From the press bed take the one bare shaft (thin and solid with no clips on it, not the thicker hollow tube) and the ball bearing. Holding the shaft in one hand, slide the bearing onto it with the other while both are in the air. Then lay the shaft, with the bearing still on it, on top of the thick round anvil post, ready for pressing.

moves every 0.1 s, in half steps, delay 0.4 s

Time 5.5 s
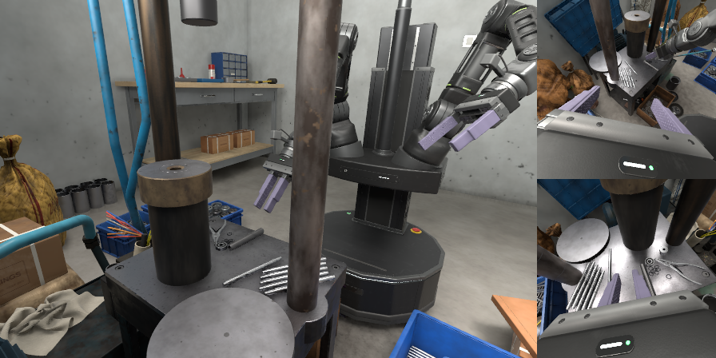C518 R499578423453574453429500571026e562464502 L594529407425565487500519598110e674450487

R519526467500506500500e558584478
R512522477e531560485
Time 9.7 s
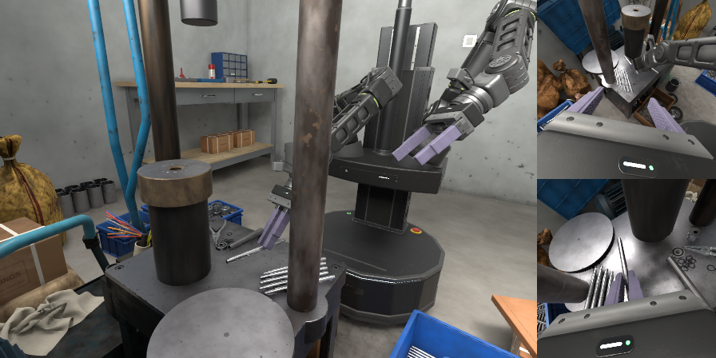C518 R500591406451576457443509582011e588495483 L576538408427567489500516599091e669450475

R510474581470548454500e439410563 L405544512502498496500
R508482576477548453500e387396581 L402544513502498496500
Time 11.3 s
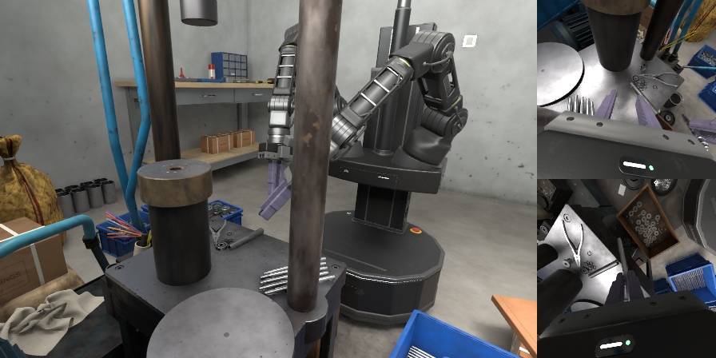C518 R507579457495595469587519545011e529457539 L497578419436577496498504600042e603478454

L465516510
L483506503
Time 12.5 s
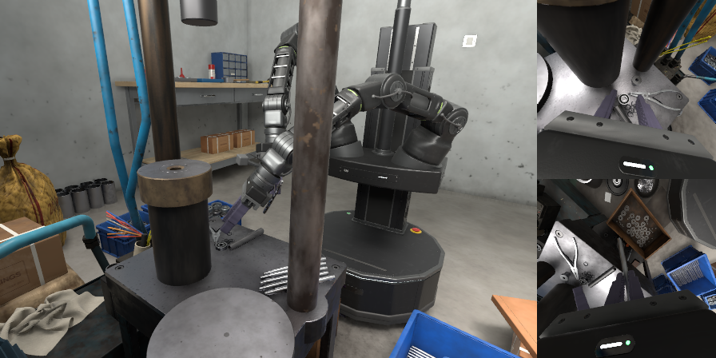C518 R507579460500596471592511537011e527458541 L473590425439579497495500600042e583501463

hold
L499506502
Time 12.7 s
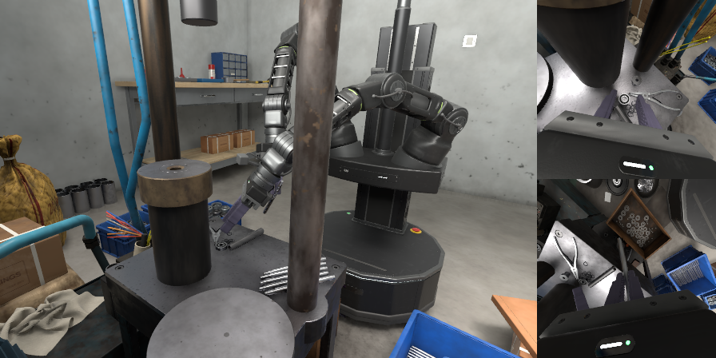C518 R507579459500596471592511537011e527458540 L473589425439579497495500600042e583501463

L493522501
L485536500
L481544498
L485540500
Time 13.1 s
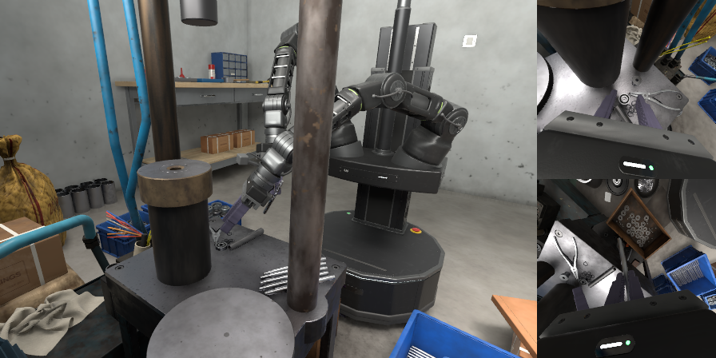C518 R507579459500596471592511537011e527458540 L473589425439579497495500600042e583501463

L493530501
L497520501
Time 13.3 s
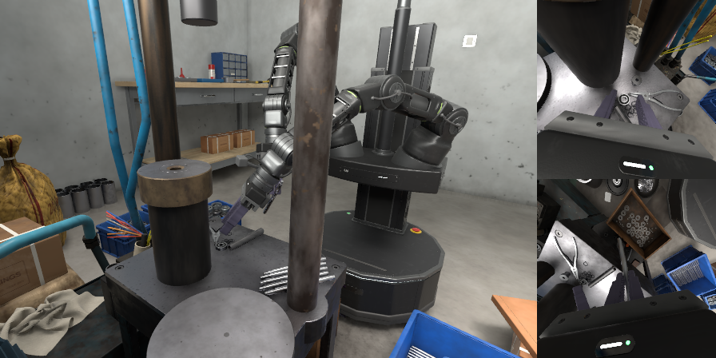C518 R507579459500596471592511537011e527458540 L472592425439579497495500600042e582503463

L500516500
L500512500
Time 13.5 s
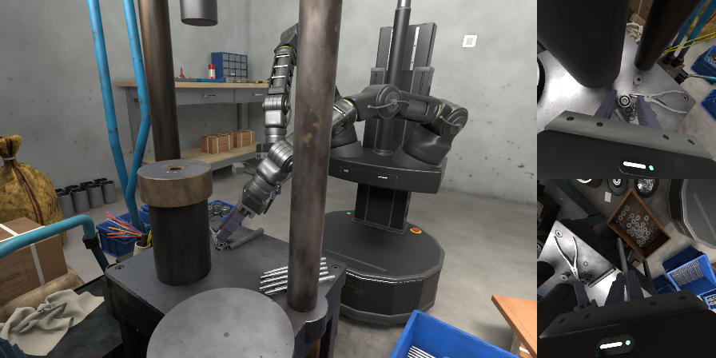C518 R507579459500596471592511537011e527458540 L470597425439580497495500600042e581510463

hold
hold
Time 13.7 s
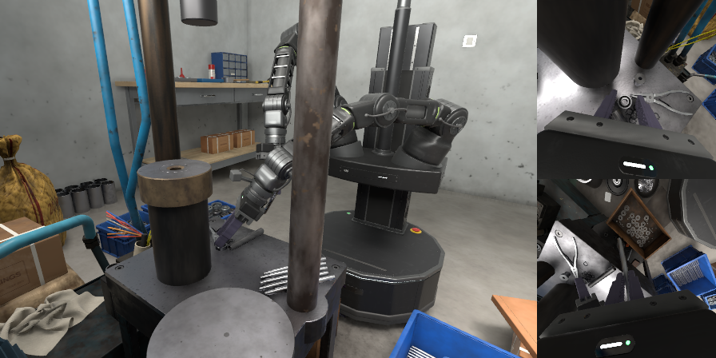C518 R507579459500596471592511537011e527458540 L469600425439580497496500600042e580515463

L502496501500502500460
hold
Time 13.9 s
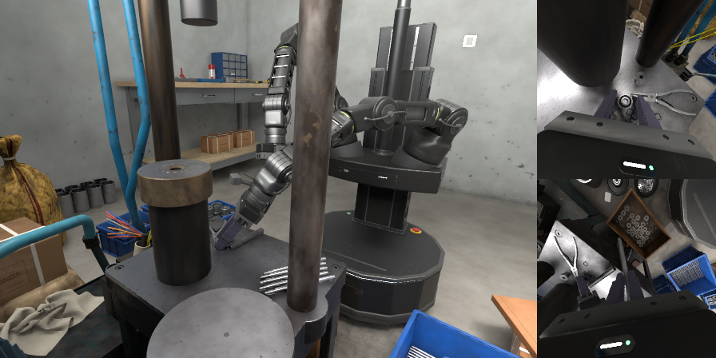C518 R507579459500596471592511537011e527458540 L468603425439579497495500600042e580518463

hold
hold
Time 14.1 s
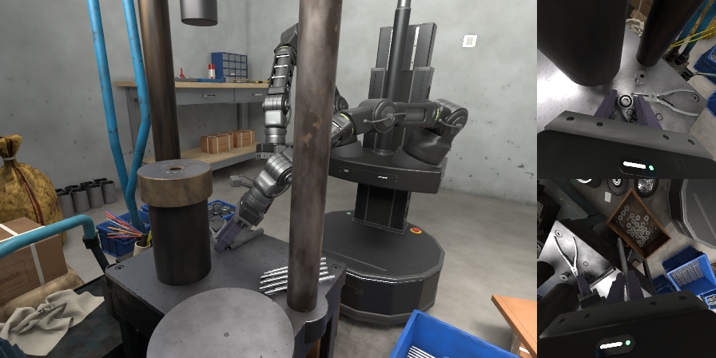C518 R507579459500596471592511537011e527458540 L468604425439579497495500600042e580518463

hold
hold
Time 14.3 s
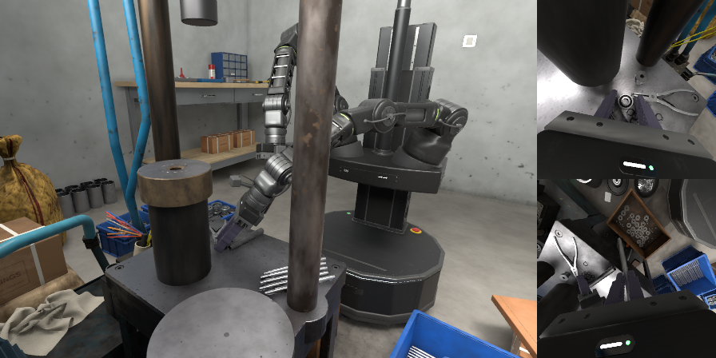C518 R507579459500596471592511537011e527458540 L468603425439579498496500600042e580518463

hold
hold
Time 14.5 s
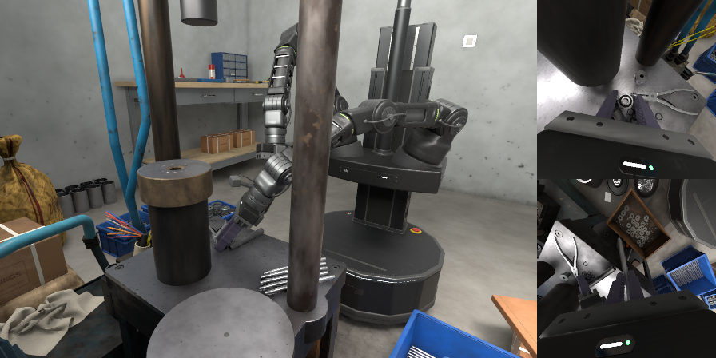C518 R507579459500596471592511537011e527458540 L468604425439580498496500600034e580518463

L506474501
L510450502499498502500
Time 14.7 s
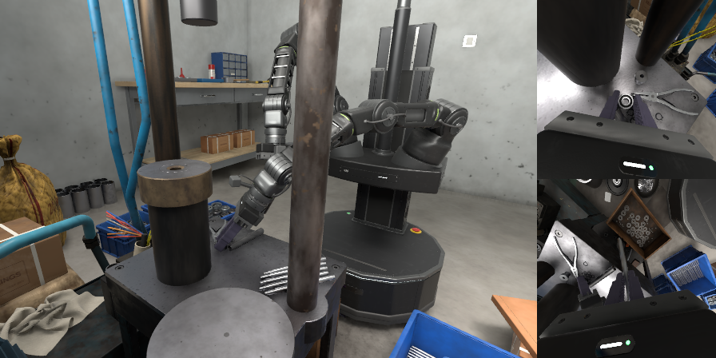C518 R507579459500596471592511537011e527458540 L468603425439580498496500600031e580518463

L517434506503498503500
L529428509506498505500
L547420517514496508500
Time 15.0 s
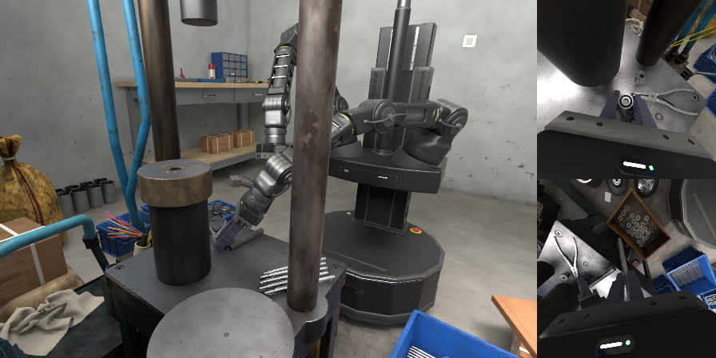C518 R507579459500596471592511537011e527458540 L469602425439579498496500600031e580516463

L562420528521496512500
L576422536528496517500
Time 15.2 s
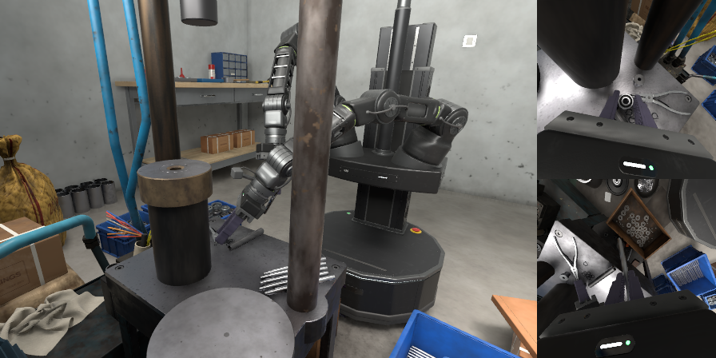C518 R507579459500596471592511537011e527458540 L470595426438578497495499600031e581507463

L584424542531498518500
L588424544533498519500
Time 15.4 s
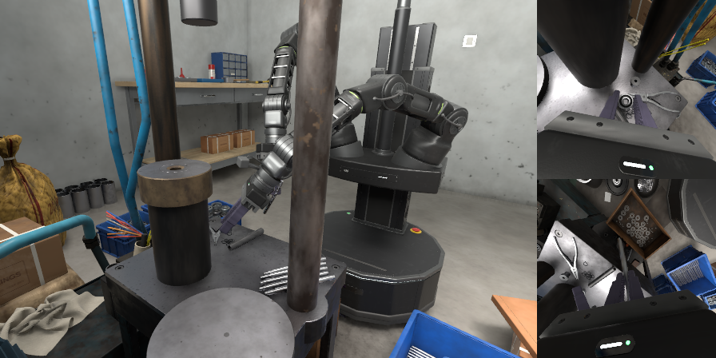C518 R507579459500596471592511537011e527458540 L473588426436577499494497600031e583501462

L586426543534498517500
L581428539534500517500
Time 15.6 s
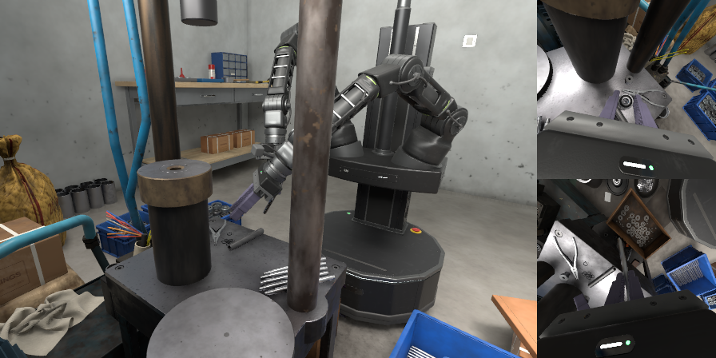C518 R507579459500596471592511537011e527458540 L483578431431572506492485598031e597484455

L572436535530500516500
L555452525524500511500
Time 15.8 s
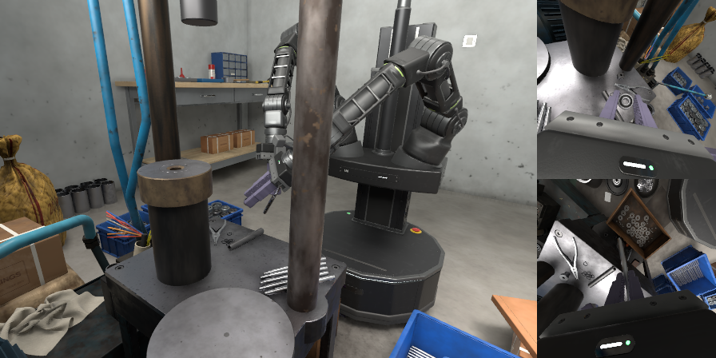C518 R507579459500596471592511537011e527458540 L490571434427567511492476597031e603480451

L536468516516502507500
L517482510509502504500
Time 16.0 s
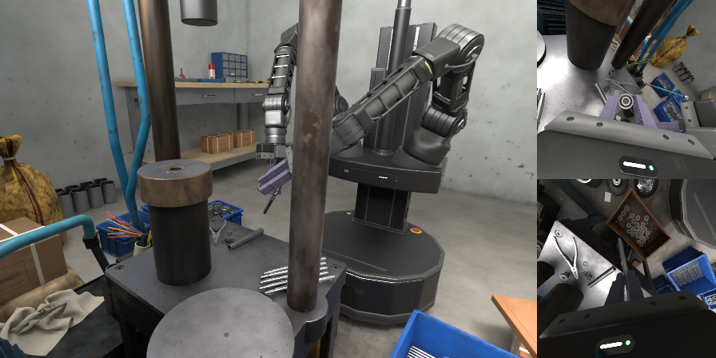C518 R507579459500596471592511537011e527458540 L499563439423561518493464593031e617475444

L505494502
hold
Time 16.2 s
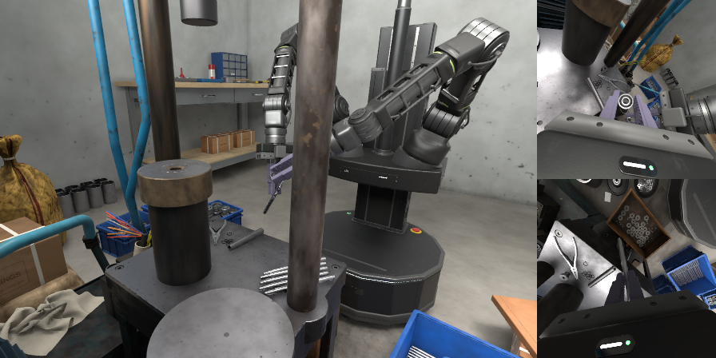C518 R508579459500596471592511537011e527458540 L507557443419554523495454589031e628472441

hold
hold
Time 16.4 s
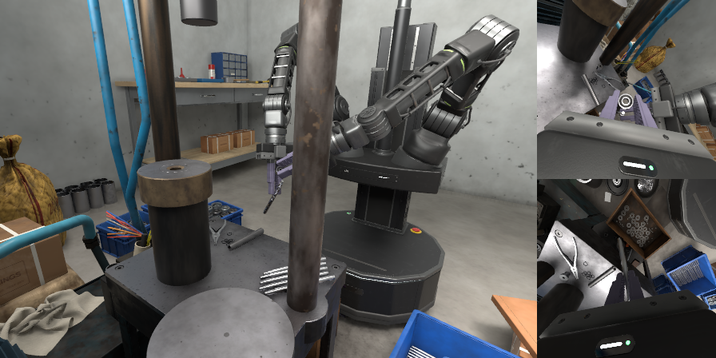C518 R507579459500596471592511537011e527458540 L510554444418551526496450586031e633471441

hold
hold
hold
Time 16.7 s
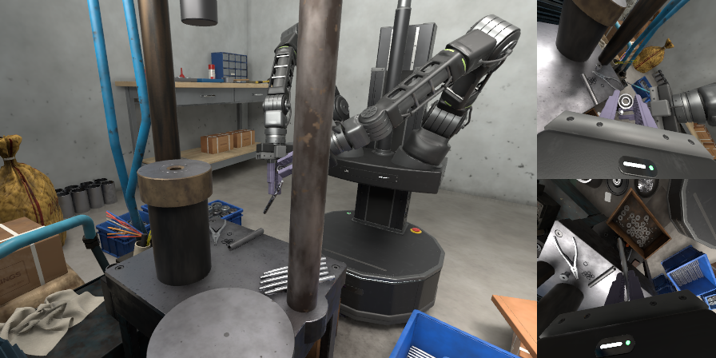C518 R507579459500596471592511537011e527458540 L510554444418551527497449586031e634471440

L499500502
hold
L502498501
hold
L504506506
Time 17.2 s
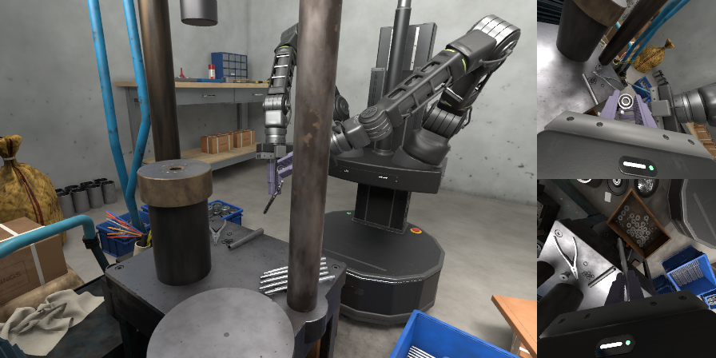C518 R508579459500596471592511537011e527458540 L510554444418551527496449586031e634471440

L509520515
L513528521502500501500
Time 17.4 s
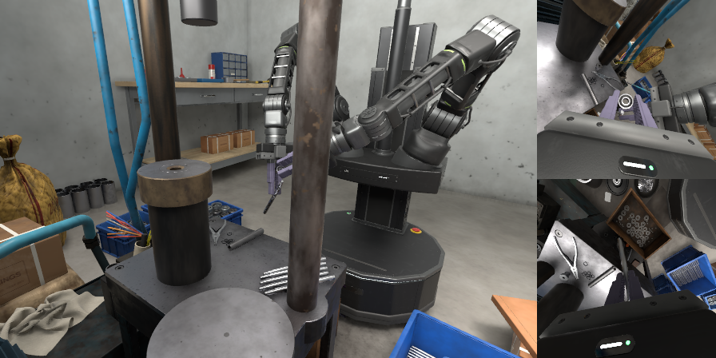C518 R507579459500596471592511537011e527458540 L510554444418551527496449586031e634471440

L511530520
L505526518
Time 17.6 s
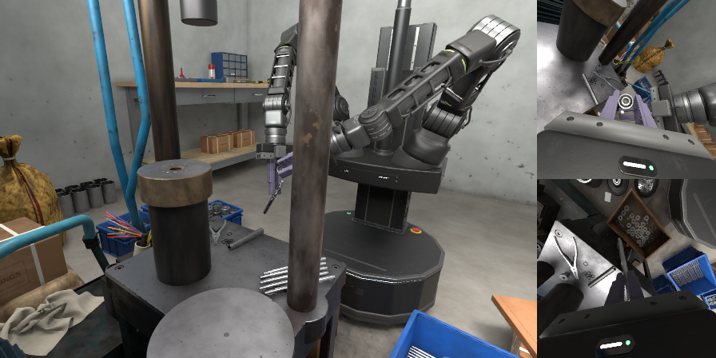C518 R507579459500596471592511537011e527458540 L510554444418551527496449586031e634471440

L501518513
L498514510
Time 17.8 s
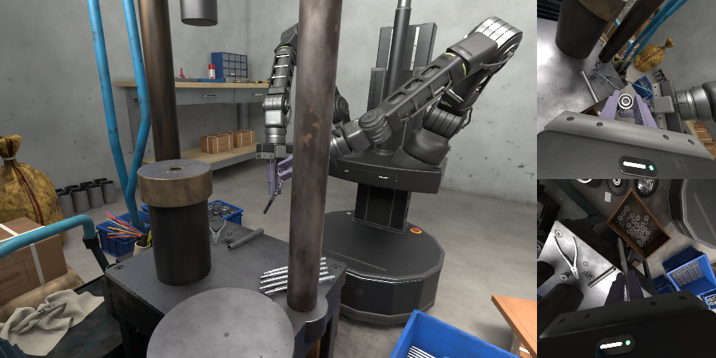C518 R507579459500596471592511537011e527458540 L511557446418551527496449586031e634472439

L496512509
L496512509
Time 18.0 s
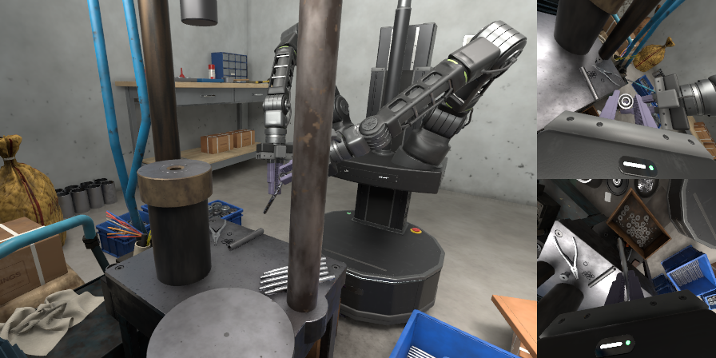C518 R507579459500596471592511537011e527458540 L512561448418551527496448586031e635475437

L496512509
L496512509
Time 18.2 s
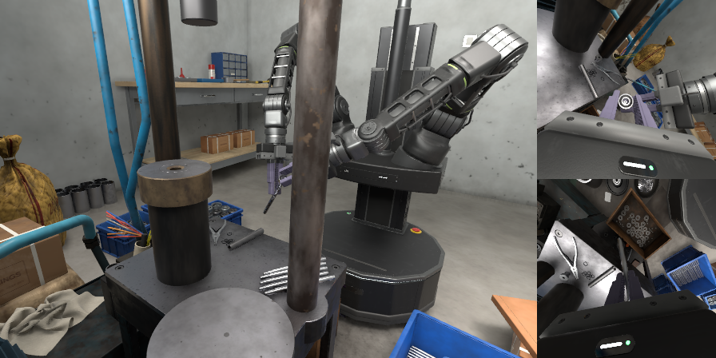C518 R507579459500596471592511537011e527458540 L512563449418551527497448586031e635477435

L496512509
L499508506
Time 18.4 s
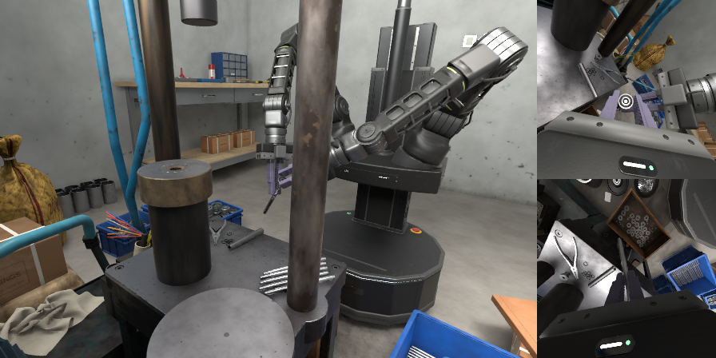C518 R507579459500596471592511537011e527458540 L511564450418551527497448586031e635479434

hold
L501500503
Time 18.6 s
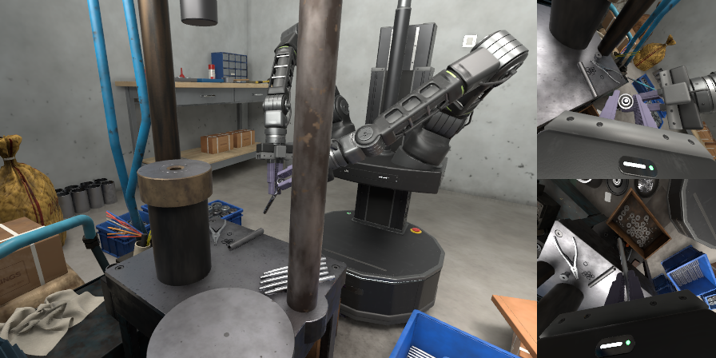C518 R507579459500596471592511537011e527458540 L510566451418551527496448586031e634480433

hold
hold
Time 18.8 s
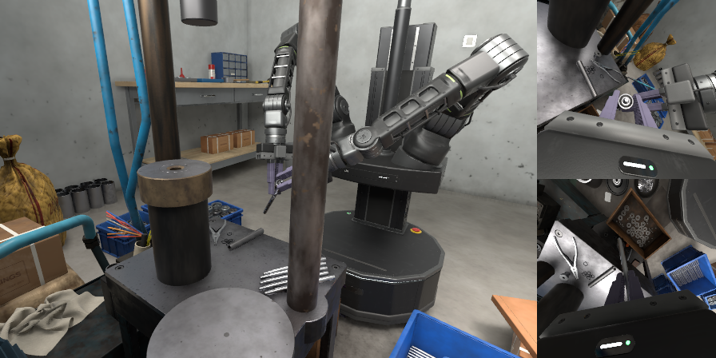C518 R507579459500596471592511537011e527458540 L510567452418551527497448586031e634483431

L501500503500502500515
hold
L501500503500500500500
hold
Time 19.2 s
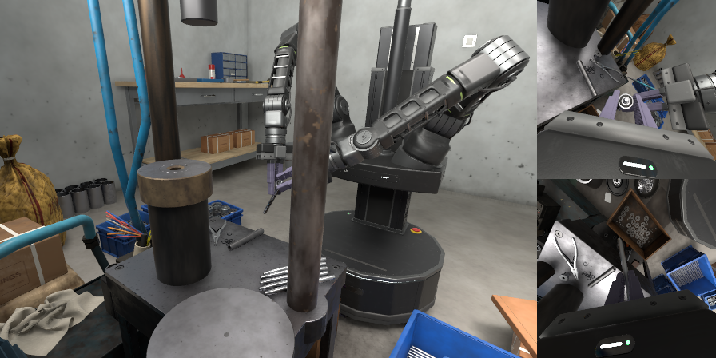C518 R507579459500596471592511538011e527458540 L510567452418551527496448586031e634483431

hold
hold
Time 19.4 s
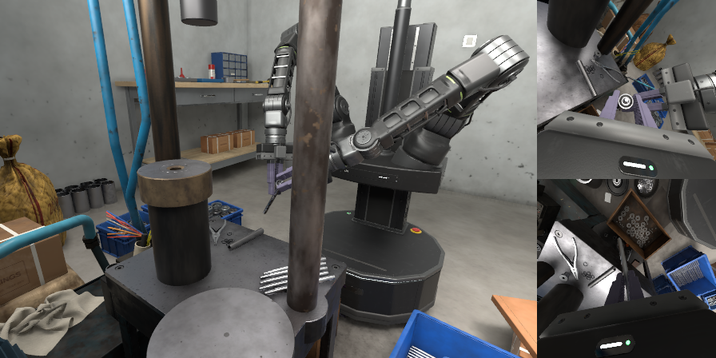C518 R507579459500596471592511538011e527458540 L510567452418551528497448586031e634483431

hold
hold
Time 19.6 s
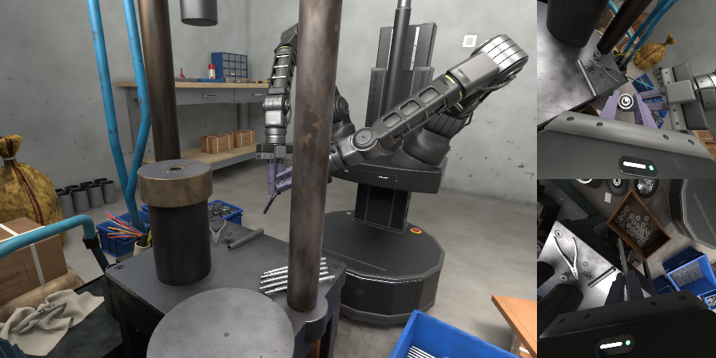C518 R507579459500596471592511538011e527458540 L510567452418551528497448586031e634483431

L507488494
L515472485
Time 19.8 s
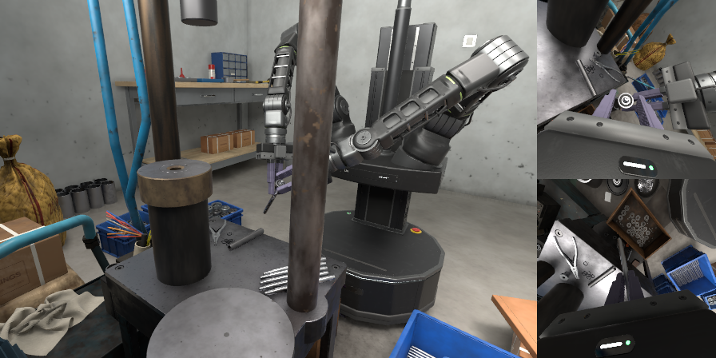C518 R507579459500596471592512537011e527458540 L510568452418551528497448585046e634483431

L529460476
L543452467
R499486497500492504500 L555454461
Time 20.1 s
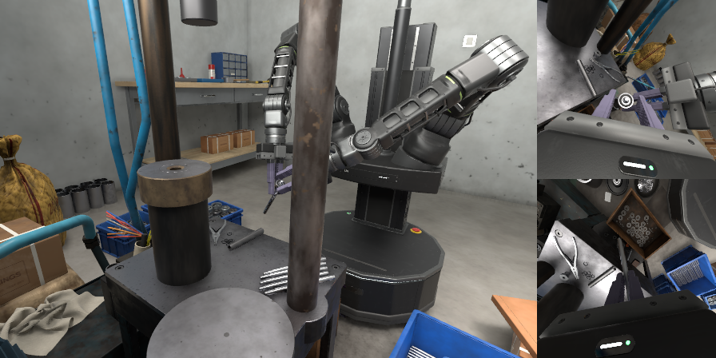C518 R507579459500596471592511537011e527458540 L510568452418551528497448585046e634483431

R494468489499478513500 L566464460
R487446479499458522500 L573474458
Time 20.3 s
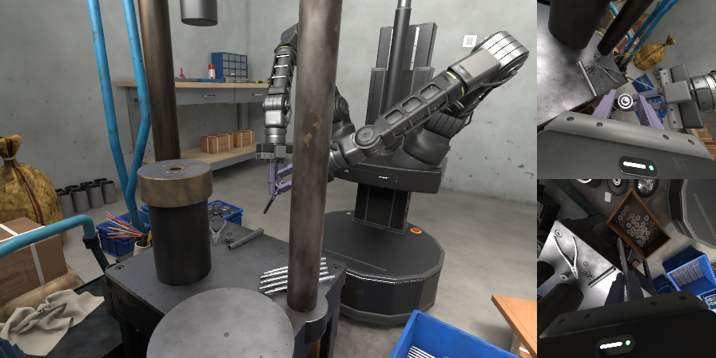C518 R507579459500596471592511537011e527458540 L511565451418551528497448586046e635480433

R483424470501440531500 L576480457
R478410466504432539500 L567484462
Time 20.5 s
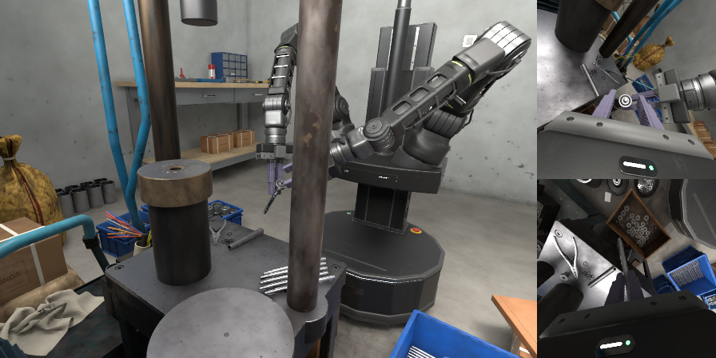C518 R507579459500596471592511537011e527458540 L516560447418551528497448586046e638474437

R477404463505428542500 L551490475
R476404461507424543500 L530494487
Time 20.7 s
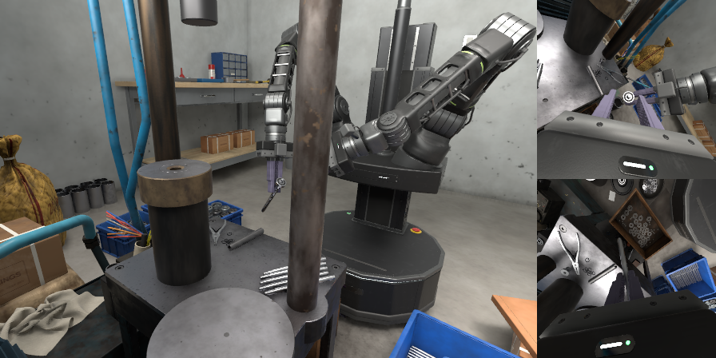C518 R507576458498596471588515544011e528458541 L523556442418551527497448586046e643469440

R476402461512424542500 L511496494
R475402463513426543500
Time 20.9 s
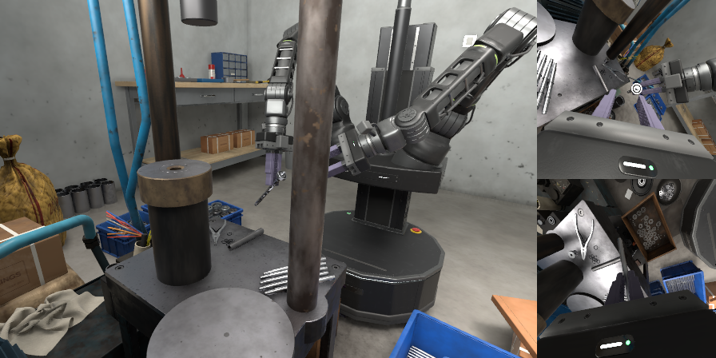C518 R504566454492595470568527568011e530456544 L533553436418551527497448586046e650465444

R474404460515426544500 L500498500
R468410455520428544500
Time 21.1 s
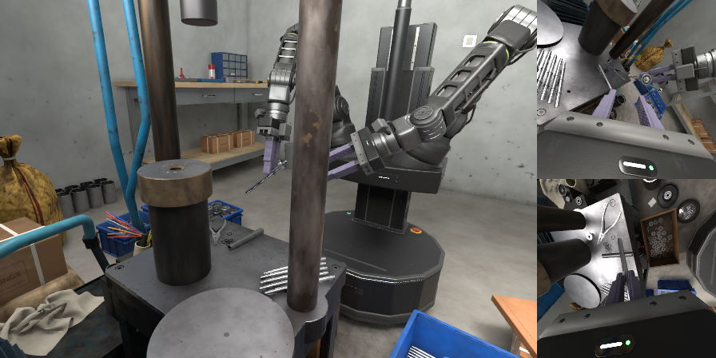C518 R502558451487594470549533581011e531455544 L537552434418551528497448586046e651464445

R457418445521434542500
R445436438517444536500
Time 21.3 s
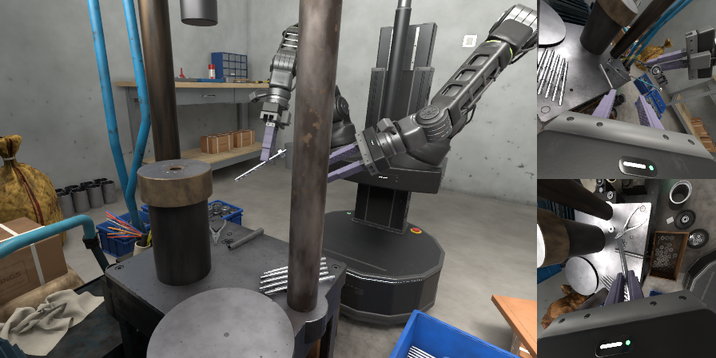C518 R499547446480593469517534592011e533454544 L539552433418551528497448585046e652464445

R436460436513458530500
R432484437507472523500
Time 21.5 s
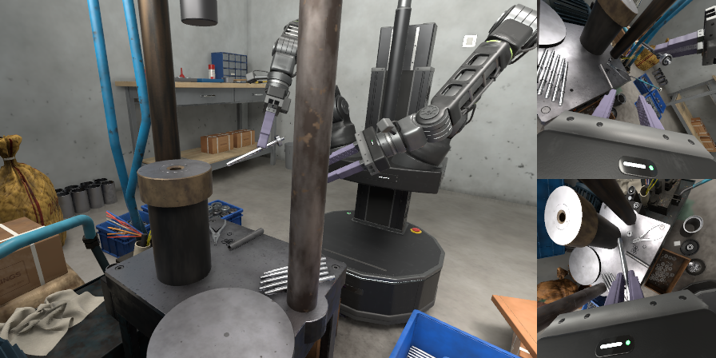C518 R496536442474591468485529595011e533454544 L539552433418551528497448585046e652464445

R429502438502484514500
R429516439499492508500
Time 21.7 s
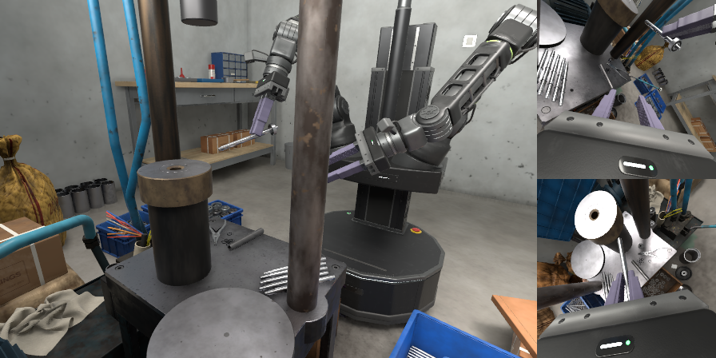C518 R492527436468589468457516589011e532455539 L539552433418551528497448586046e652464445

R430524440497498507500
R431526443496500505500
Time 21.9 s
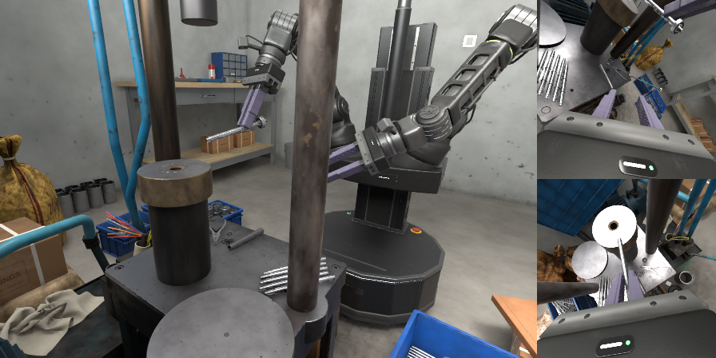C518 R484523429464587468442506581011e529459533 L538552433418551528497448586046e652464445

R433524444494500504500
R440520449
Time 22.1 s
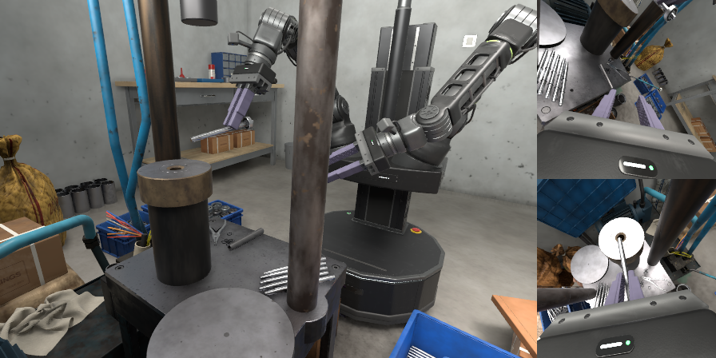C518 R477523422461586467436501577011e526463526 L539552433418551528497448586046e652464445

R454514460497502503500
R473508477
